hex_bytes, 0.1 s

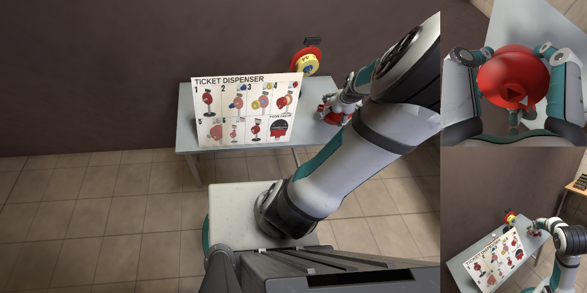R 525 593 498, 35 88 32, -91 24 35, 112, tips 0 -65 147, 62 -21 147, 37 52 146, -37 51 146, -60 -20 146. Base. Camera 692, 0 88 47, 100 0 0

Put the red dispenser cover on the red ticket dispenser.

7C88277BF8337046AA63D800800800800800800800800800800800800800800800800800800
